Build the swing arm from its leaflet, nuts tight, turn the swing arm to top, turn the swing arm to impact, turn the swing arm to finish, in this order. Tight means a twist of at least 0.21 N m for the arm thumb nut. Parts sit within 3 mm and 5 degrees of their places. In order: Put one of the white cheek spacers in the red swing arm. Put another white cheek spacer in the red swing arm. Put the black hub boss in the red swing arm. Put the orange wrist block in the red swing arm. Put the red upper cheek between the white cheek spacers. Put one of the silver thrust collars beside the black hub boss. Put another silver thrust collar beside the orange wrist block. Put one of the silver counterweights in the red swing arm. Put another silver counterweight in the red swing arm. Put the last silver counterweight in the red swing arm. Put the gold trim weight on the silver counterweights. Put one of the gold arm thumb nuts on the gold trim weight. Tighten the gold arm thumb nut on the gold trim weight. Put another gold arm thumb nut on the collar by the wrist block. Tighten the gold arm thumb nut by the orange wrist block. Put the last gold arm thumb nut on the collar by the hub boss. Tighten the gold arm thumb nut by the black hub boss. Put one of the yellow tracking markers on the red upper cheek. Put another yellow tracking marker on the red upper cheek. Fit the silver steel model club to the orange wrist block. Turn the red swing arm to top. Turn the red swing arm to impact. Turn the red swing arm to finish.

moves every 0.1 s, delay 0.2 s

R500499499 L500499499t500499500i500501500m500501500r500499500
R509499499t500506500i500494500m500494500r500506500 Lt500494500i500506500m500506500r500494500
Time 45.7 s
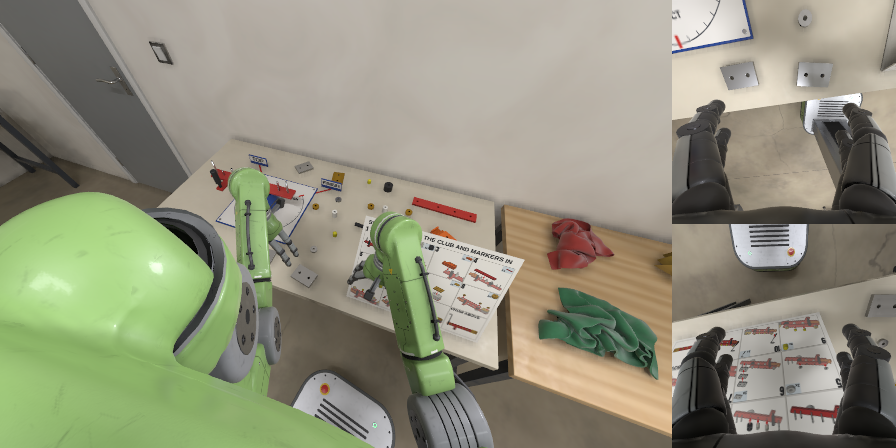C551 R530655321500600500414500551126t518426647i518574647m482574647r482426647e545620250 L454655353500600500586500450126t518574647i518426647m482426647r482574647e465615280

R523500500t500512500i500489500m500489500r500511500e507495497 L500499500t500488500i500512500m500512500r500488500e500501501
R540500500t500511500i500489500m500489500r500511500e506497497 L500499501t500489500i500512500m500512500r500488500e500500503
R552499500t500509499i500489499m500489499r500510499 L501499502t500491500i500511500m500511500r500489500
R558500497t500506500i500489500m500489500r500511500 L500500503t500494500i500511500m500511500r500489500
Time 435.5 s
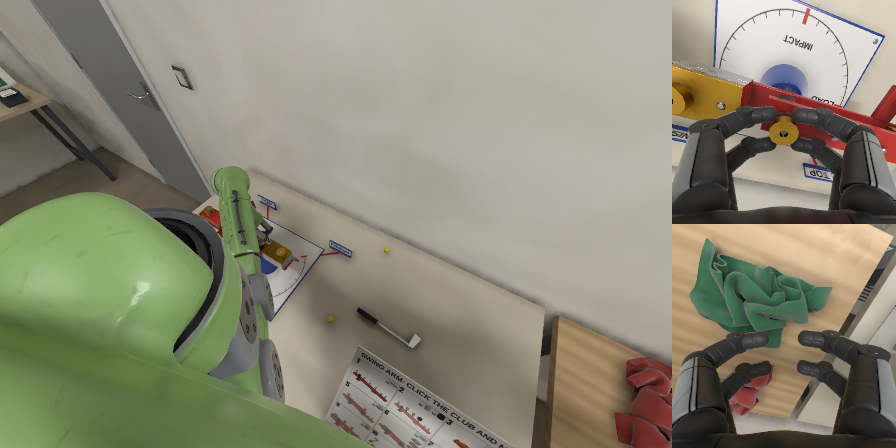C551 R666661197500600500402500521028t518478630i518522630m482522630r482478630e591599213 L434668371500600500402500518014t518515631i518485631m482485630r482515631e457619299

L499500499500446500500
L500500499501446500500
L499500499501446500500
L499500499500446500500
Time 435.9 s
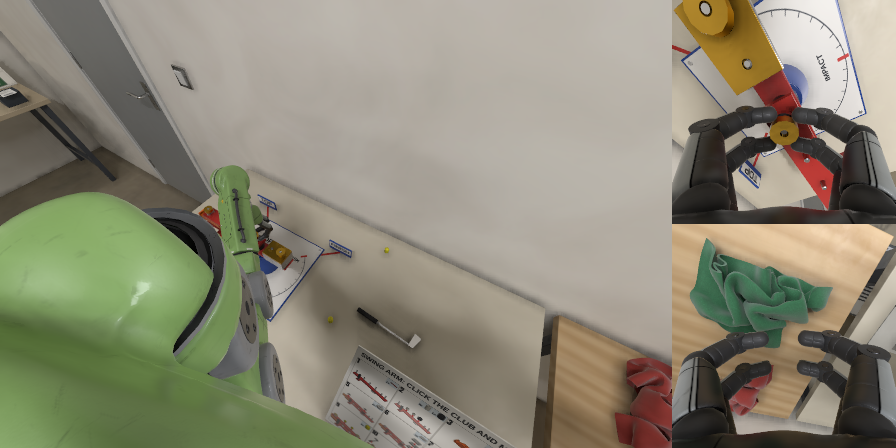C551 R666660197500600500402500521028t518478630i518522630m482522630r482478630e591599213 L434668371500600499417499444014t518515631i518485631m482485630r482515631e457616298

L499499499500446500500
L499500499500446500500
L499500500500446500500
L499499500500446500500
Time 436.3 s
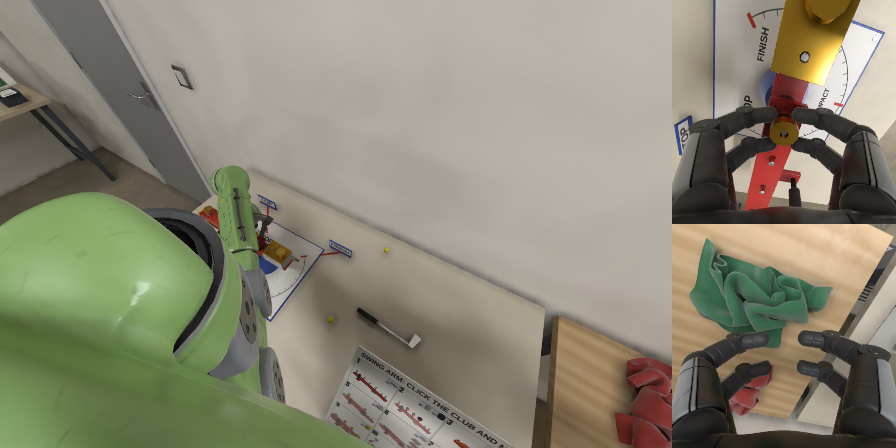C551 R666660197500600500402500521028t518478630i518522630m482522630r482478630e591599213 L434668370500600499479499402014t518515631i518485631m482485630r482515631e457612298

L499499499501445500500
L499500499501445500500
L499500499500446500500
L499499500500446500500
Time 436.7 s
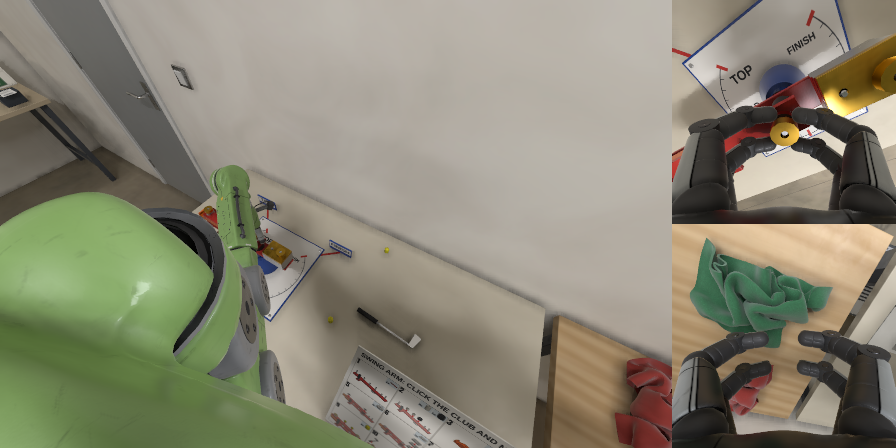C551 R666660197500600500402500521028t518478630i518522630m482522630r482478630e591598213 L434668370500600500554500416014t518515631i518485631m482485630r482515631e457608297

L499499499500446501500
L499500499500446501500
L500500499501446500500
L499499499501446500500
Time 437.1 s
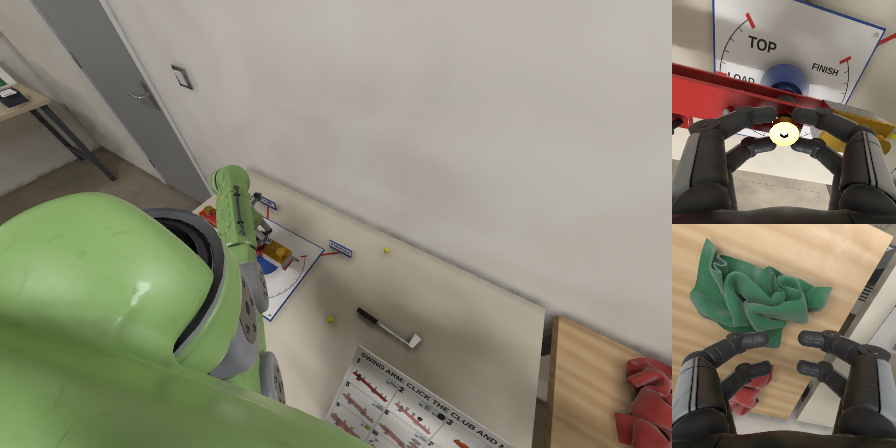C551 R666660197500600500402500521028t518478630i518522630m482522630r482478630e591599213 L434668370499600499597500477014t518515631i518485631m482485630r482515631e457604298

L499499499500446500500
L499500500500457500500
L499500500500478500500
hold
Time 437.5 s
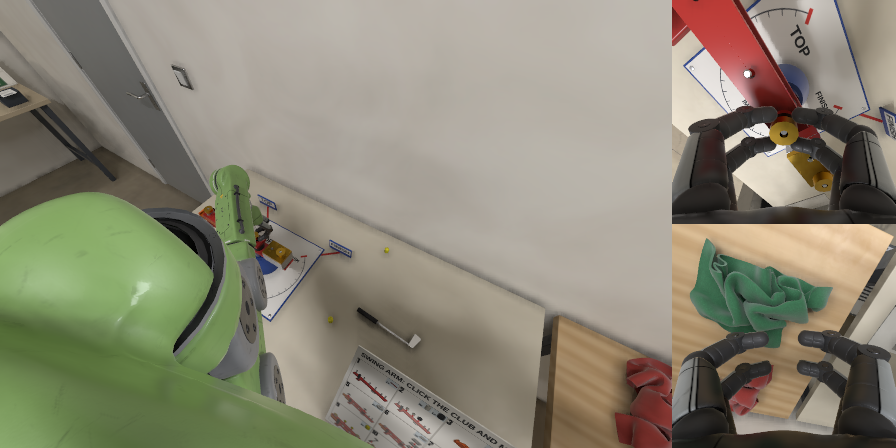C551 R666660197500600500402500521028t518478630i518522630m482522630r482478630e591599213 L434668370500600499586501550014t518515631i518485631m482485630r482515631e457601298

Le500526498
Le501526498
Le501526498
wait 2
Lt500498500i500503500m500502500r500497500
Lt500496500i500505500m500504500r500495500
Lt500496500i500505500m500504500r500495500
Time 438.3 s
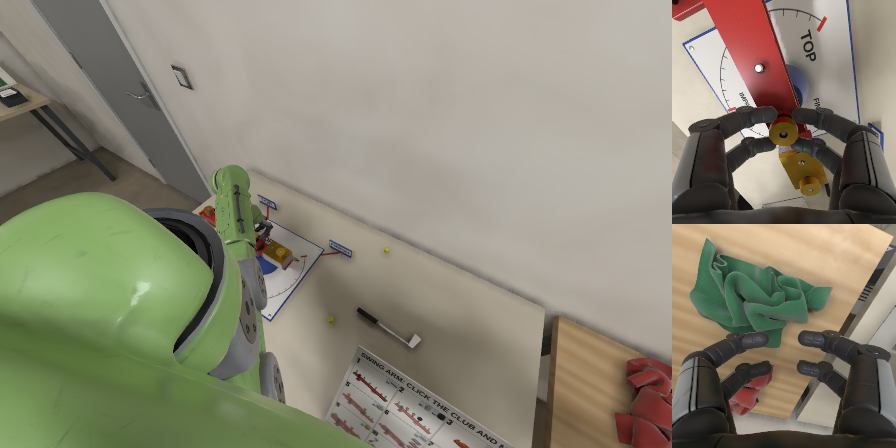C551 R666660197500600500402500521028t518478630i518522630m482522630r482478630e591599213 L434668371500600499580501559013t518515631i518486631m482485630r482515631e457601298

Lt500496500i500505500m500505500r500495500
Lt500496500i500505500m500505500r500495500
Li500505500m500505500r500494500
L499500499500501500500t500496500i500505499m500505500r500494499
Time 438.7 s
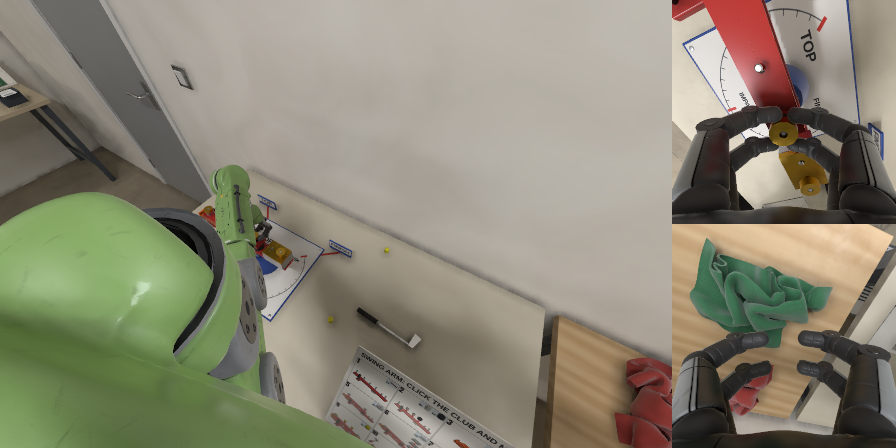C551 R666660197500600500402500521028t518478630i518522630m482522630r482478630e591599213 L434668371500600499580501559003t518510631i518491631m482489631r482510631e457601298

L499500499500507500500t500496500i500504499m500506500
L499500500500517500500t500498498i500505497m500504498r500495497
L499500500500534500500t500495496i500511494m500509494r500489494
L499500499500549499500t500491493i500516489m500514490r500484489
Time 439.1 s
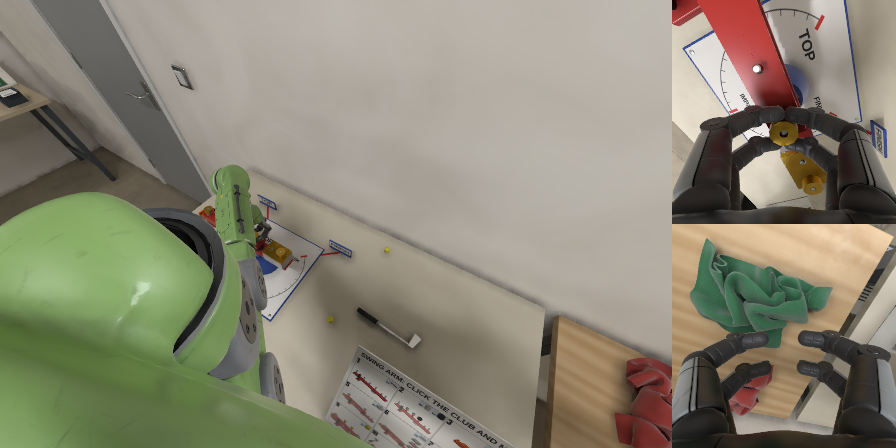C551 R666660197500600500402500521028t518478630i518522630m482522630r482478630e591599213 L434668371499600499586501550000t518507631i518492632m482492632r482508632e457602298

L499500500500557499500t500490494i500517489m500515490r500483489
L499499500500558500500
L499499500500558500500
L499499500500558500500
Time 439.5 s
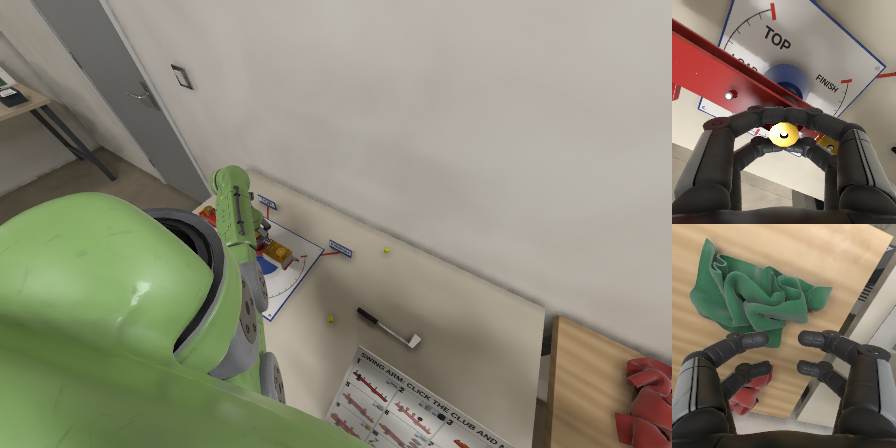C551 R666660197500600500402500521028t518478630i518522630m482522630r482478630e591598213 L434668370500600499599500488000t518505629i518495630m482495630r482505630e458604297

L499499500500558499500
L499499500500558499500
L499499500500558500500
L499499500500558500500
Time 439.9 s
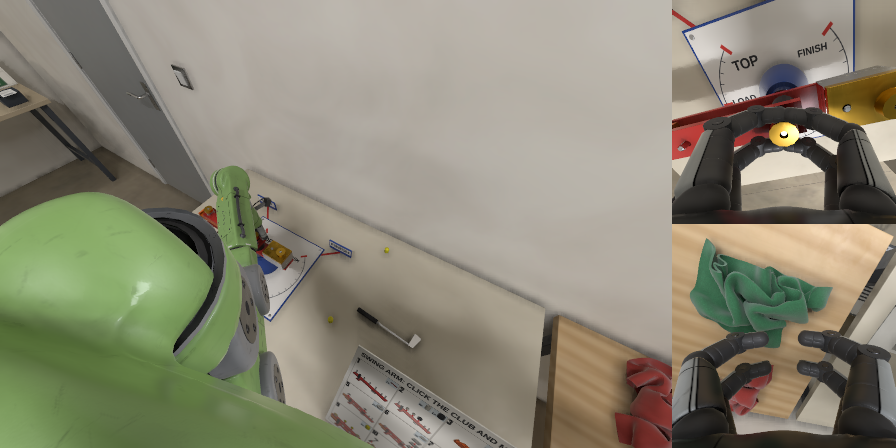C551 R666660197500600500402500521028t518478630i518522630m482522630r482478630e591599213 L434669370500600500551500414000t518505630i518495630m482495630r482505630e457608297

L499499500499558500500
L499499500499558500500
L499499500500558500500
L499499500500555500500
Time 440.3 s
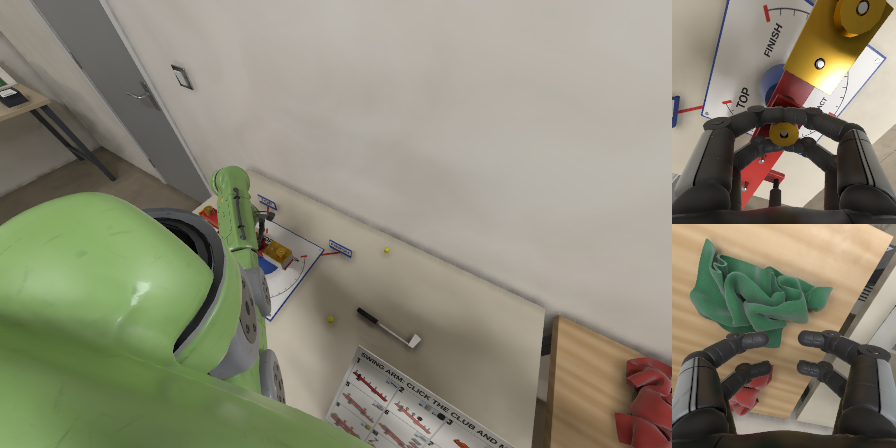C551 R666660197500600500402500521028t518478630i518522630m482522630r482478630e591599213 L434669370500600499471499404000t519505630i518495630m482495630r482505630e457611298

L499499500500543500500
L499499500499529500500
L499499500500521500500
L499499500500519500500
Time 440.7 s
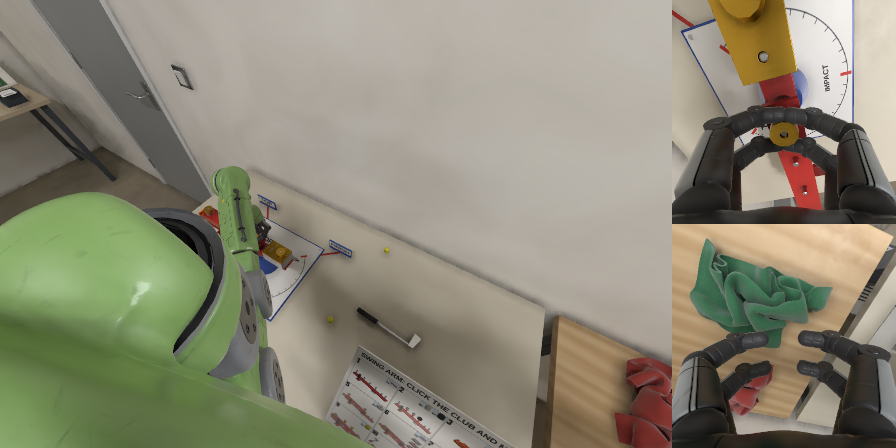C551 R666660197500600500402500521028t518478630i518522630m482522630r482478630e591599213 L434669371499600499420499439000t519505630i518495630m482495630r482505630e457613298

L499499500500519500500
L499499500500519500500
L499499500500519500500
L499499500500519499500
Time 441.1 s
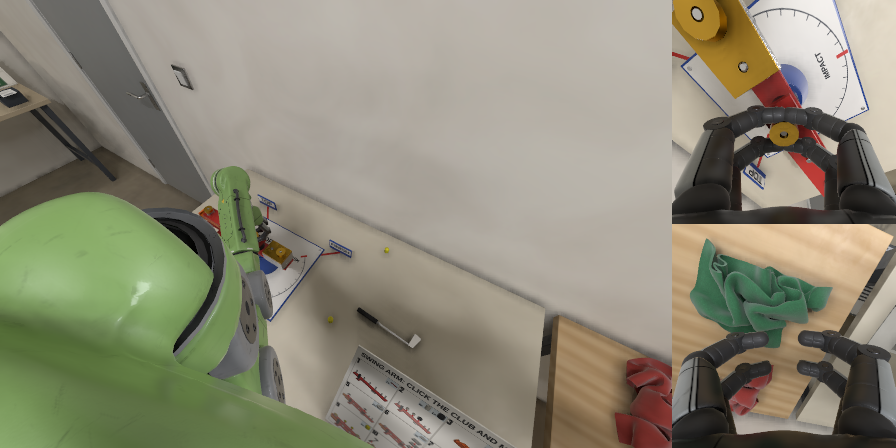C551 R666660197500600500402500521028t518478630i518522630m482522630r482478630e591599213 L434669370499600500407499464000t519505630i518495630m482495630r482505630e457615298

L499499500499519500500
L499499500500519500500
L499499500500519500500
L499499500500521500500
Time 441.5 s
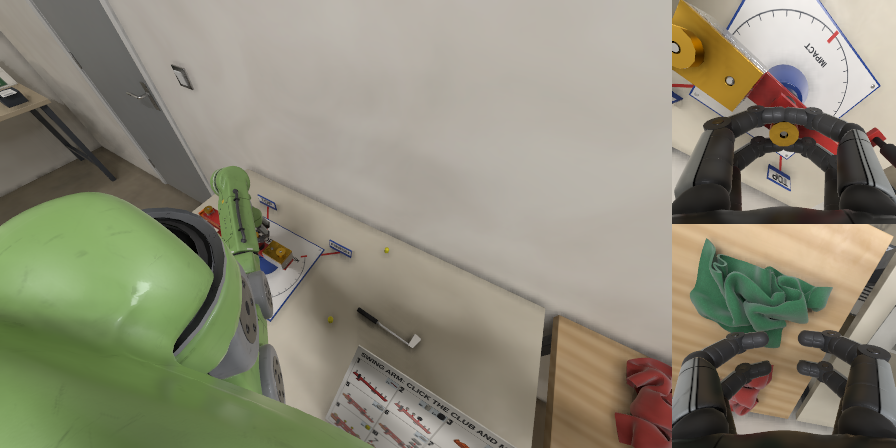C551 R666660197500600500402500521028t518478630i518522630m482522630r482478630e591599213 L434669370499600499400499490000t519505630i518495630m482495630r482505630e457616298

L499499500500534500500
L499499500500545500500
L499499500500541500500
L500499500500529500500
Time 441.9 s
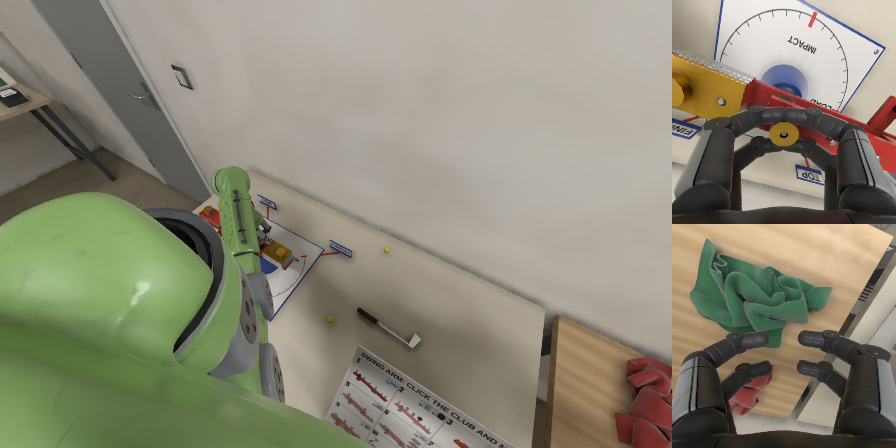C551 R666660197500600500402500521028t518478630i518522630m482522630r482478630e591599213 L434669371499600500404499527000t519505630i518495630m482494630r482505630e457617298

L499499500499521500500
L499499500499519500500
L500499500500519500500
L500499500500519499500
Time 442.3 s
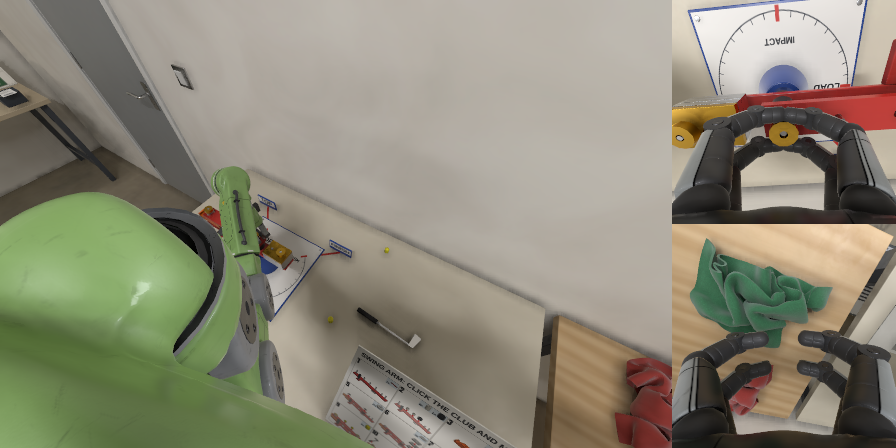C551 R666660197500600500402500521028t518478630i518522630m482522630r482478630e591599213 L434669371499600499425500566000t519505630i518495630m482494630r482505630e457619299

L499499500500519499500
L499499500500519500500
L499499500500519500500
L500499500500519500500
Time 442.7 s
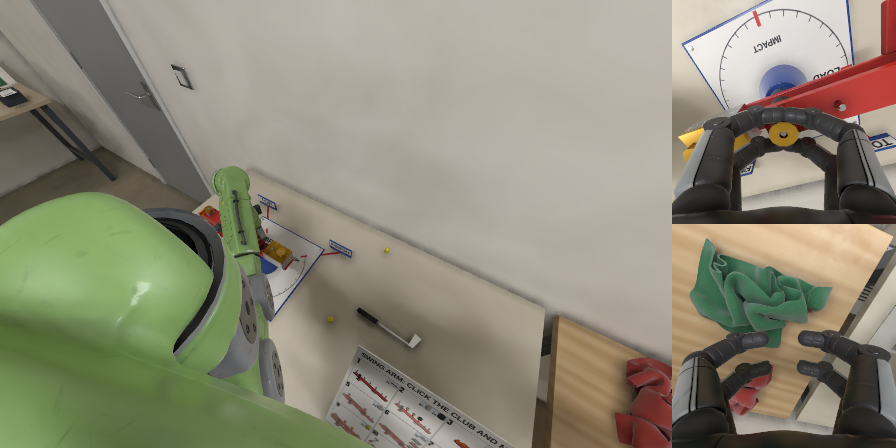C551 R666660197500600500402500521028t518478630i518522630m482522630r482478630e591599213 L434669371500600499446500584000t519505630i518495630m482494630r482505630e457620299

L500499500500519500500
L499499500500521500500
L499499499500534500500
L500499499500544500500
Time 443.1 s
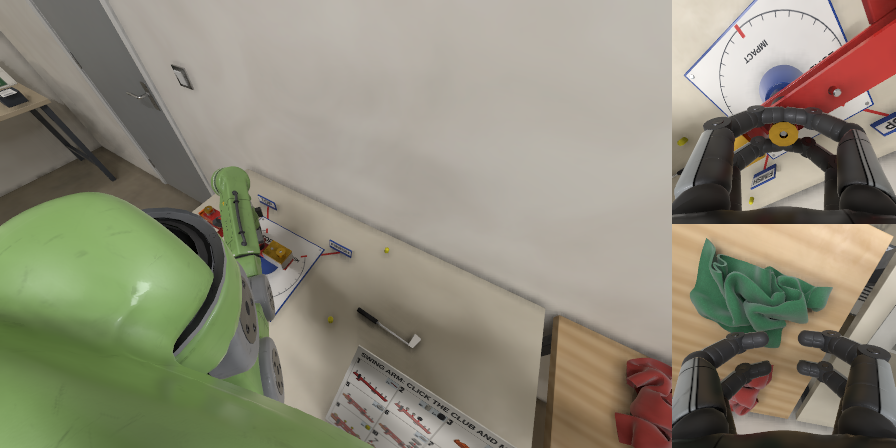C551 R666660197500600500402500521028t518478630i518522630m482522630r482478630e591599213 L434669371499600499468500595000t519505630i518495630m482494630r482505630e457621299

L499499500500533500500
L499499500500514499500
hold
hold
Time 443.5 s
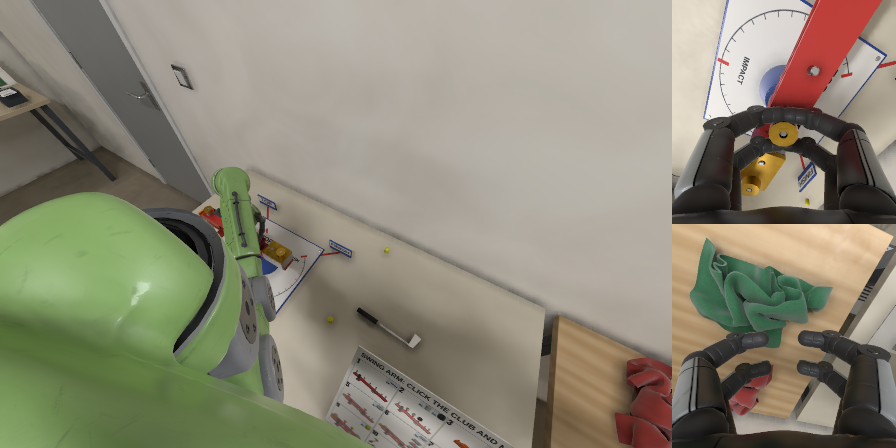C551 R666660197500600500402500521028t518478630i518522630m482522630r482478630e591599213 L434669370500600500515500599000t519505630i518495630m482494630r482505630e457623299

hold
Lt500497497i500509494m500508495r500491494
Lt500504499i500498498m500498498r500502498
Lt500509501i500491500m500492501r500509500
Lt500510502i500490500m500491501r500510500
L499499499t500509502i500490501m500491502r500510501
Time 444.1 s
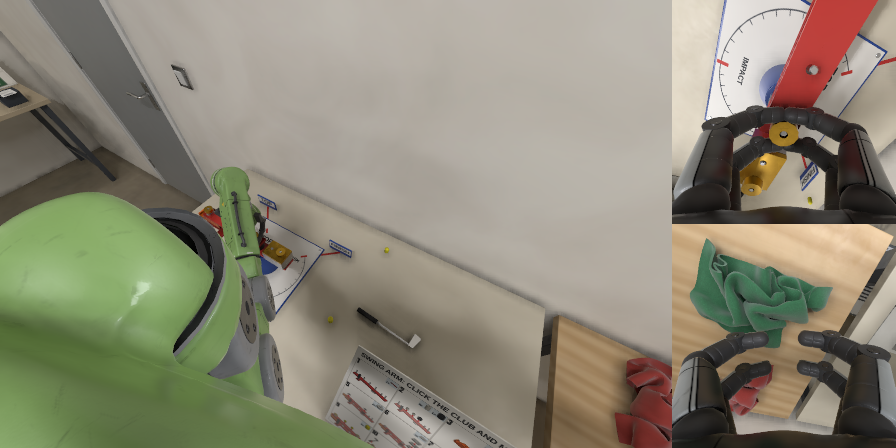C551 R666660197500600500402500521028t518478630i518522630m482522630r482478630e591598213 L434669371500600500515500599000t519507629i518494630m482493629r482506630e457623299

Lt500503501i500493501m500493501
Lt500500499i500498500m500497500r500502500
L499500499500499500500i500501500m500501500r500499500
L500500499500492500500
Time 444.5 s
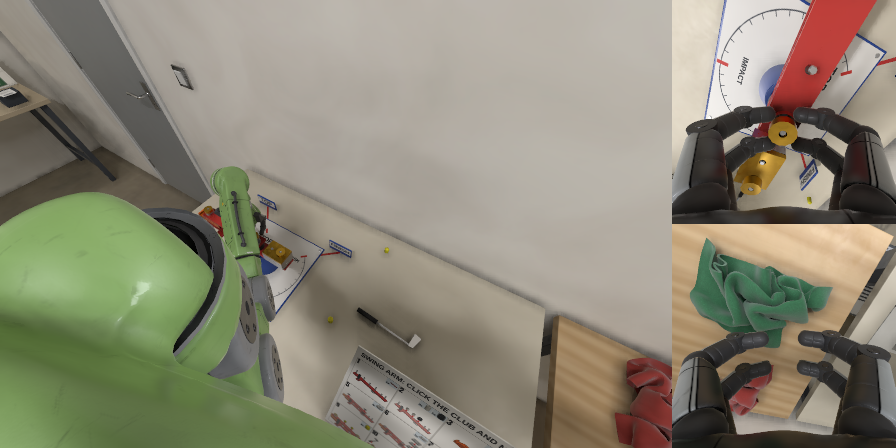C551 R666660197500600500402500521028t518478630i518522630m482522630r482478630e591599213 L434668371500600500515500599017t519516631i518483631m482483631r482517631e457623299

L500500499500483500500i500502500
L499500499500467500500
L499500500500454500500
L499500499500447500500
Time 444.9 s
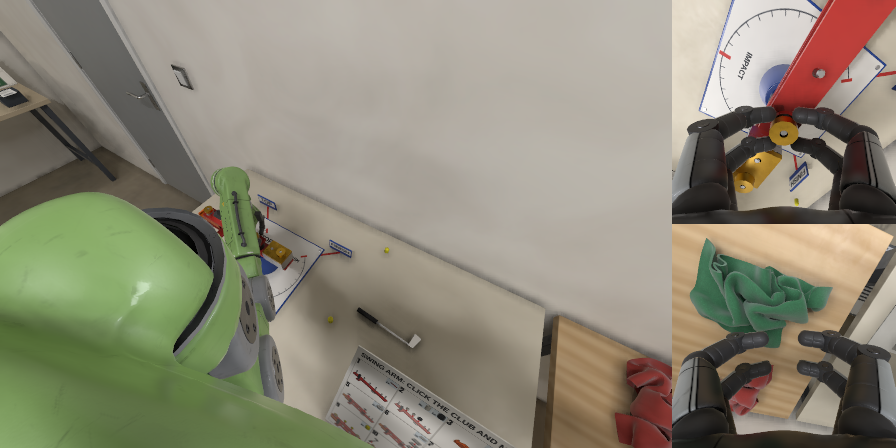C551 R666660197500600500402500521028t518478630i518522630m482522630r482478630e591598213 L434669370500600500490500599015t519515630i518485631m482485631r482515630e457622299

L499500499500446500500
L499499499500445500500
L499499499500445500500
L499500499500446500500
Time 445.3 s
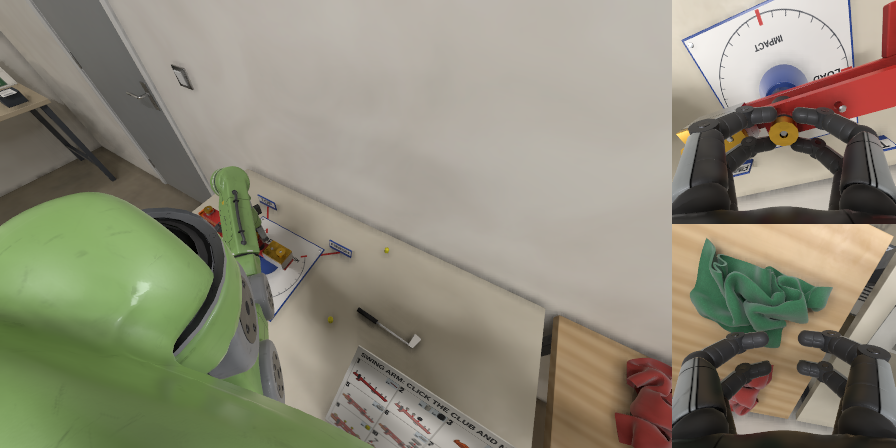C551 R666660197500600500402500521028t518478630i518522630m482522630r482478630e591599213 L434669370500600499431500572014t519515630i518485631m482485631r482515630e457619299

L499500500500446501500
L499500499500446501500
L499499499501445500500
L499499499501445500500
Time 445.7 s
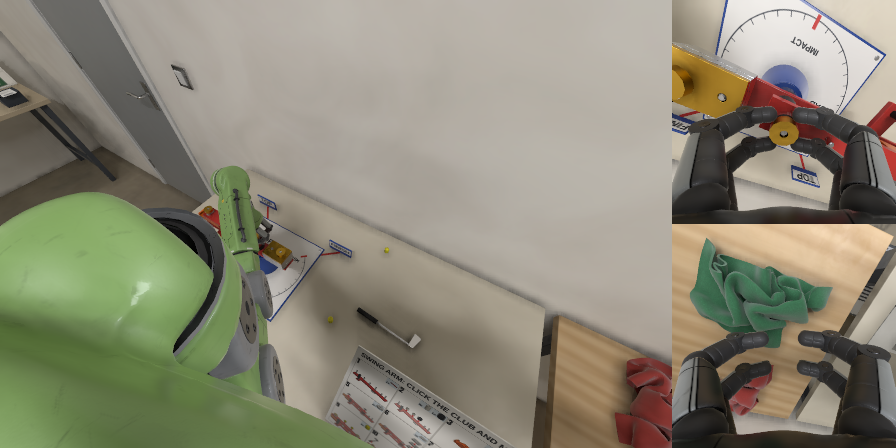C551 R666660197500600500402500521028t518478630i518522630m482522630r482478630e591599213 L434669370499600499400499493014t519515630i518485631m482485631r482515630e457614298

L499500499500445500500
L500500500500446500500e500495501
L499500500500446500500
L499499500501446500500
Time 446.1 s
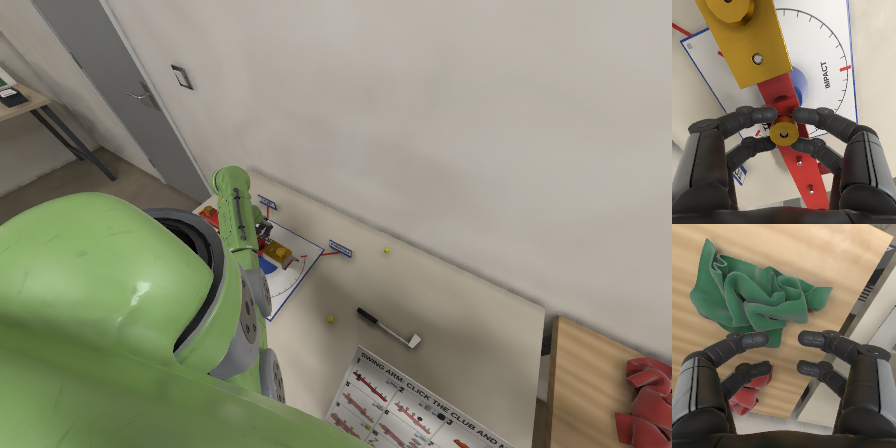C551 R666660197500600500402500521028t518478630i518522630m482522630r482478630e591598213 L434669370499600499427499432014t519515630i518485631m482485631r482515630e457611298

L499499499501445500500e501495498
L499500499501445500500e500499499
L499500499500445500500
L499500499500446500500
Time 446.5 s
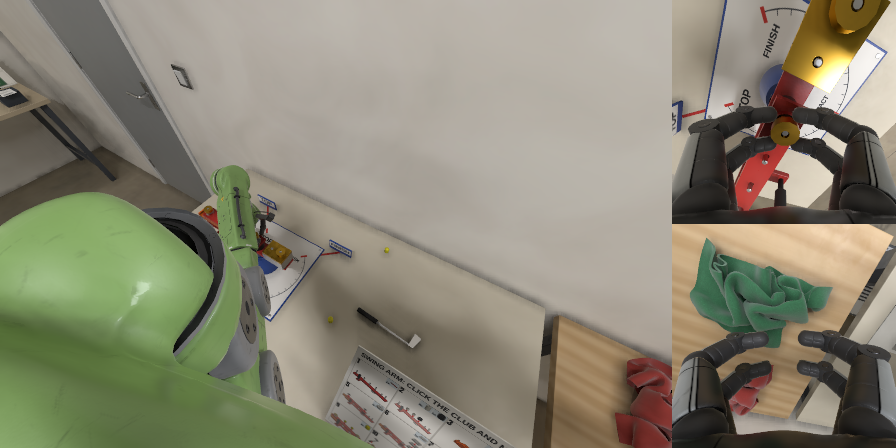C551 R666660197500600500402500521028t518478630i518522630m482522630r482478630e591598213 L434668371500600500506500400014t519515630i518485631m482485631r482515630e457609297

L499499499500446500500
L499500499501446500500
L499499499501445500500
L499500499500445500500
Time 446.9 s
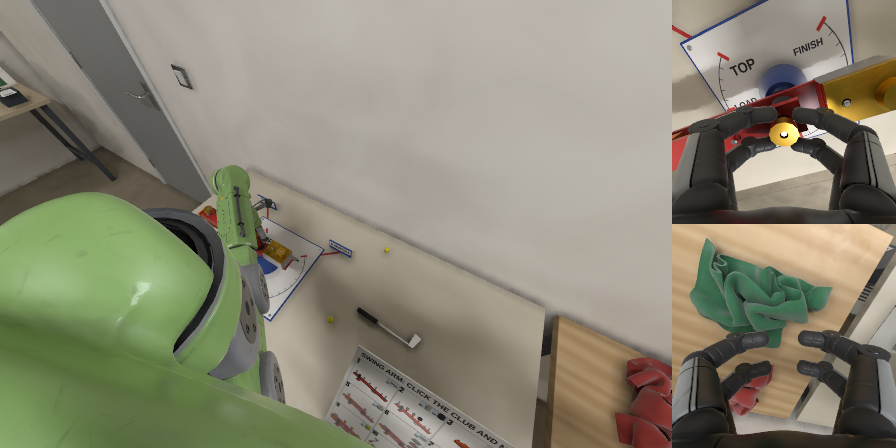C551 R666660197500600500402500521028t518478630i518522630m482522630r482478630e591598213 L434668370500600499567500426014t519515630i518485631m482485631r482515630e457606298

L499499499500446500500
L499499500500446500500
L499500500500445500500
L499500499500445500500
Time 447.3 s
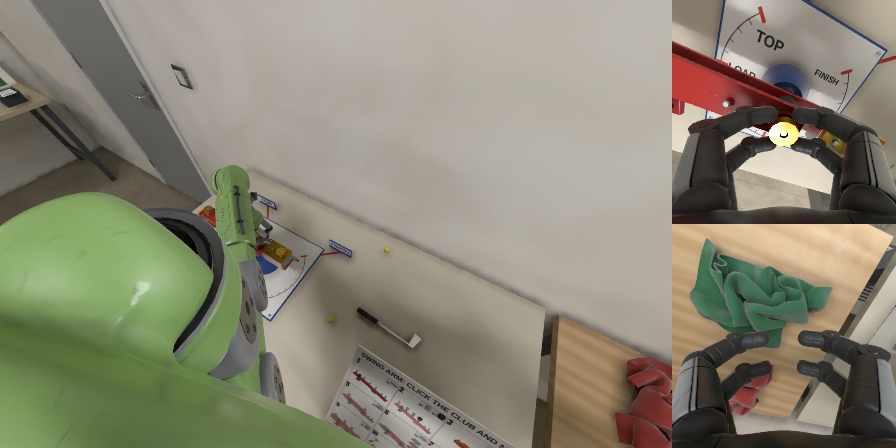C551 R666660197500600500402500521028t518478630i518522630m482522630r482478630e591598213 L434668371500600499600500504014t519515630i518485631m482485631r482515630e457602298

L499499499501449501500
L499499499501467501500
L500500500500487500500
Le500526500
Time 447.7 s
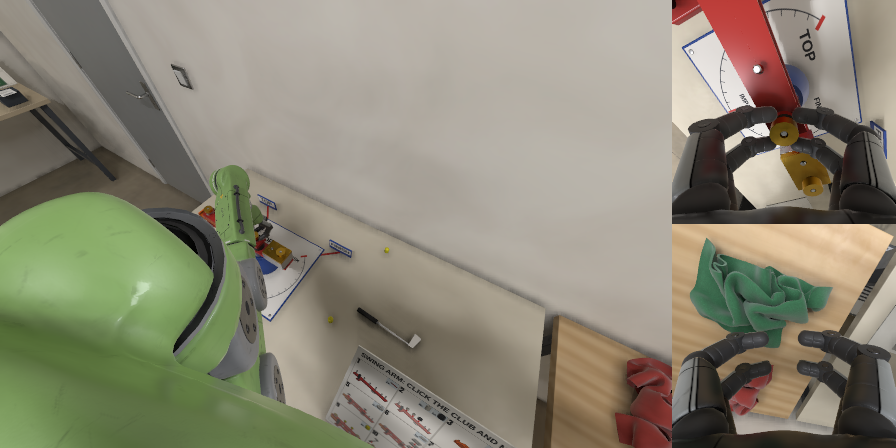C551 R666660197500600500402500521028t518478630i518522630m482522630r482478630e591598213 L434668370499600500576501565014t519515630i518485631m482485631r482515630e458602297

Le500525499
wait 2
Lt500498501i500503500m500503500r500497500
Lt500496501i500505500m500505500r500495500
Lt500496500i500505500m500505500
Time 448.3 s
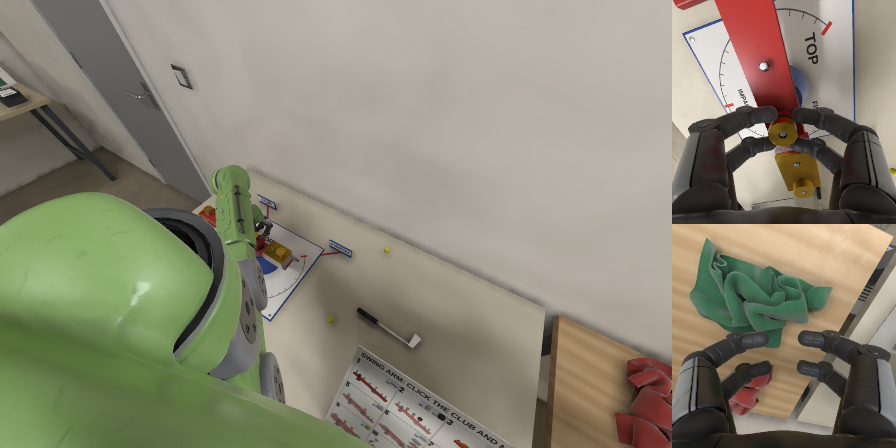C551 R666660197500600500402500521028t518478630i518522630m482522630r482478630e591598213 L434668371500600499575501566013t519515630i518486631m482485631r482515630e457602298

Lt500496500i500505500m500506500r500495500
Lt500496500i500505500m500506500r500495500
Lt500496500i500506499m500506499r500495500
Lt500496500m500506499r500494500
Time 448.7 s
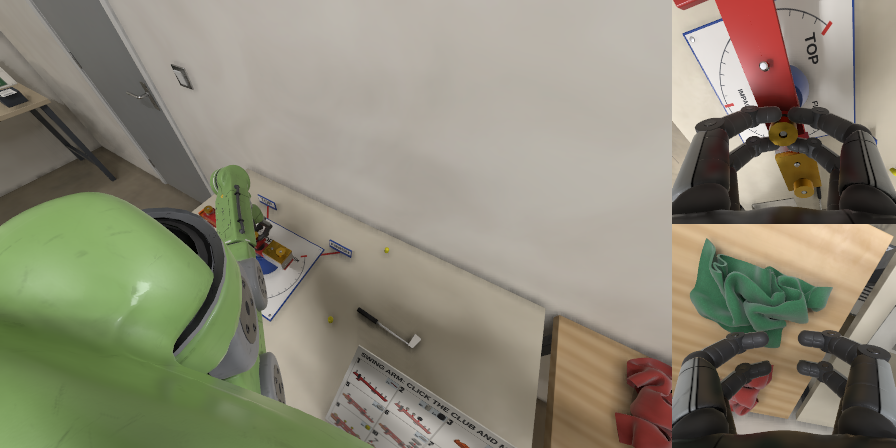C551 R666660197500600500402500521028t518478630i518522630m482522630r482478630e591598213 L434668371500600499575501566005t519510631i518490631m482490632r482510631e457602298

Lt500495499i500505499r500495499
Lt500498498i500505497m500505497r500495497
Lt500494496i500511494m500512493r500490494
L499500499t500491494i500516490m500517489r500485490
Lt500490494i500516490m500517489r500485490
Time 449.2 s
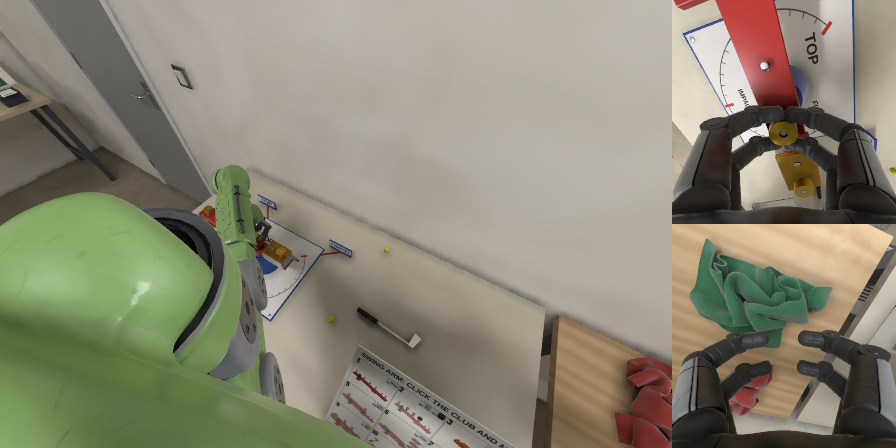C551 R666660197500600500402500521028t518478630i518522630m482522630r482478630e591598213 L434668371500600499575501566000t519507631i518492632m482492632r482507632e457602298

L499499500500501500500
L499499500500508500500r500486491
L499499500500517500500i500515490
L499499500500532500500m500515490
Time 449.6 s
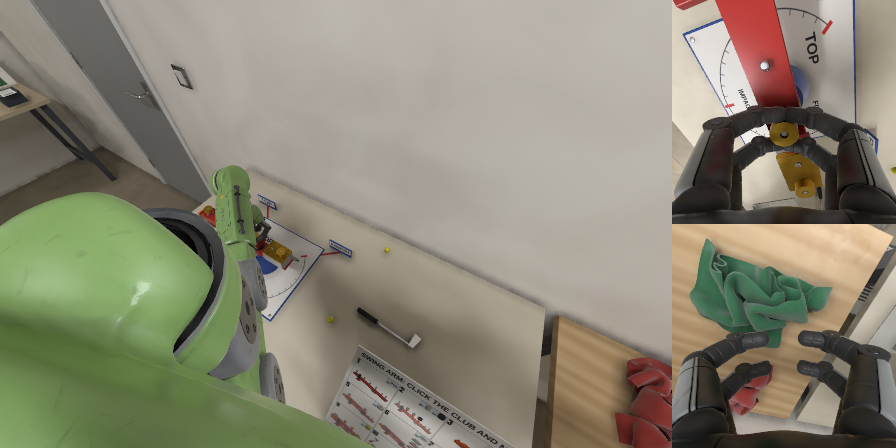C551 R666660197500600500402500521028t518478630i518522630m482522630r482478630e591598213 L434668370500600499576501565000t519506630i518495631m482495631r482505630e458602298

L500499500500546500500
L500499500500554499500
L499499500500555499500
L499499500500555500500
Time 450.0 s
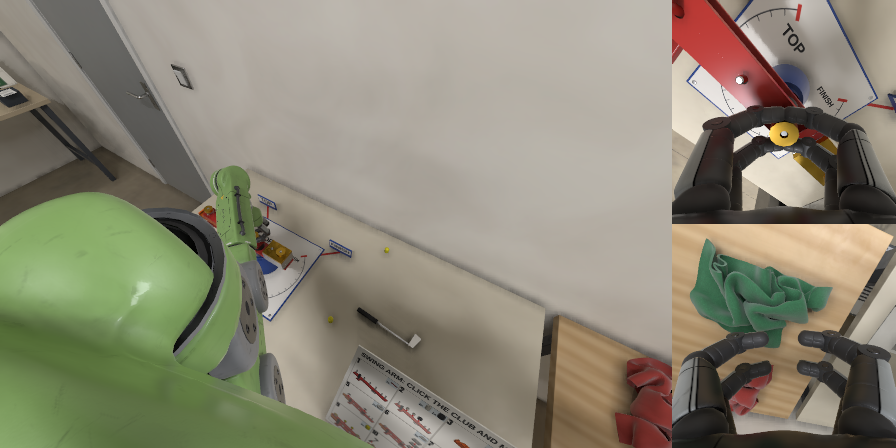C551 R666660197500600500402500521028t518478630i518522630m482522630r482478630e591598213 L434668370500600500600500510000t519505630i518495631m482495631r482505630e458604297

L500499500500555500500
L500499500499555500500
L500499500499555500500
L500499500500555500500
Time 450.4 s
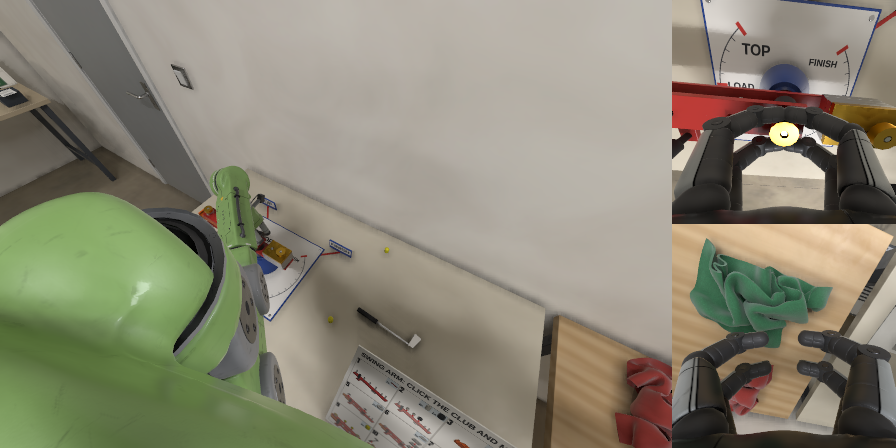C551 R666660197500600500402500521028t518478630i518522630m482522630r482478630e591598213 L434668370500600500584500445000t519505630i518495631m482495631r482505631e458606297

L500499499500554499500
L500499499500554499500
L500499499499552500500
L500499499500541500500
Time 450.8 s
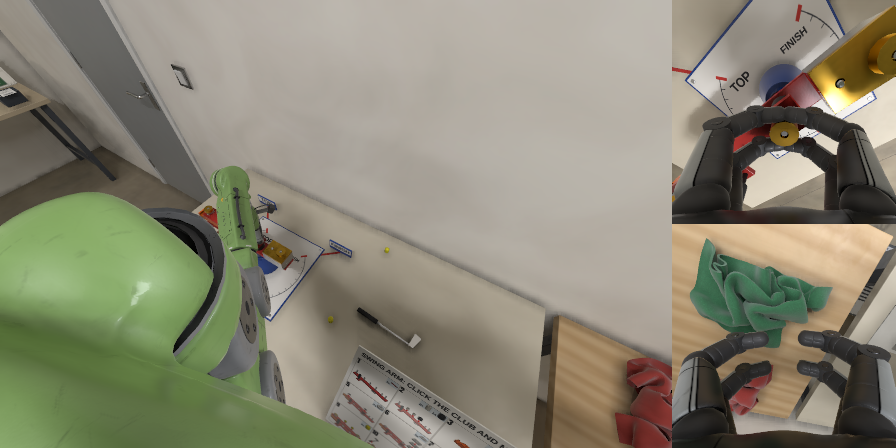C551 R666660197500600500402500521028t518478630i518522630m482522630r482478630e591598213 L434669370500600500521500402000t519505630i518495631m482496631r482505631e458609297

L500499499500527500500
L499499499500520500500
L499499499500518500500
L499498499500518500500
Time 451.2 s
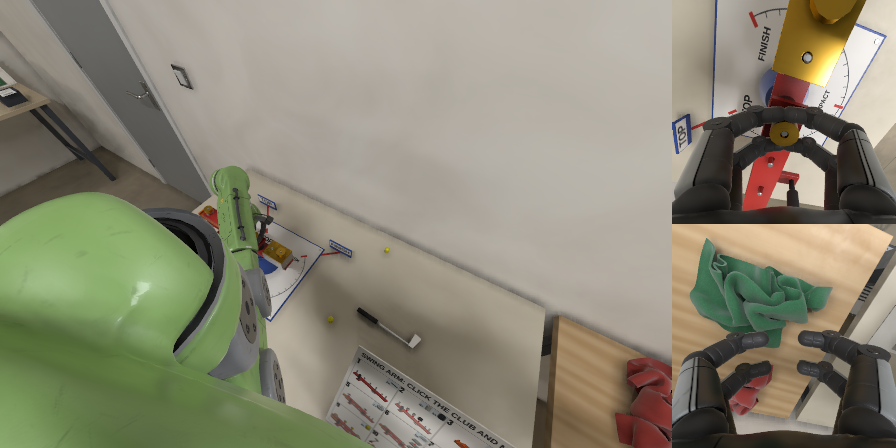C551 R666660197500600500402500521028t518478630i518522630m482522630r482478630e591598213 L434669370500600499466500406000t519506630i518495631m482496631r482505631e458611298

L499499499500518500500
L499499499500518500500
L499498499500518500500
L499499499500518500500
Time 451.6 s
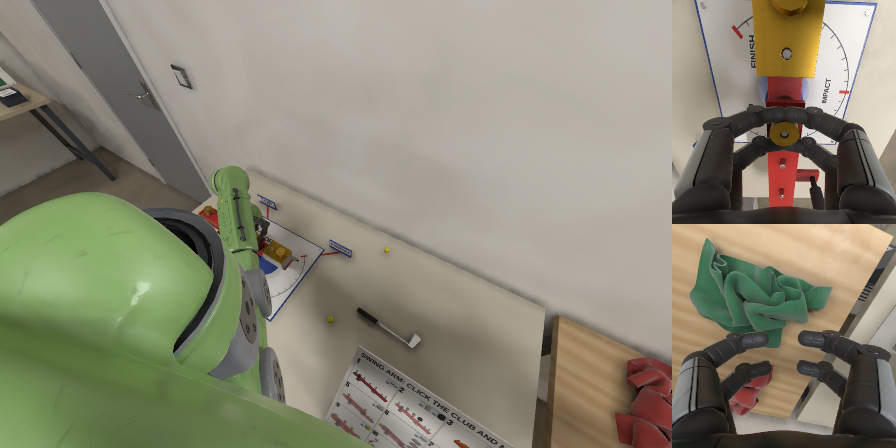C551 R666660197500600500402500521028t518478630i518522630m482522630r482478630e591598212 L434669370500600499446500416000t519506630i518495631m482496631r482505631e457612298

L499499499500518500500
L499498499500518500500
L499499499500520500500
L499499499500532500500
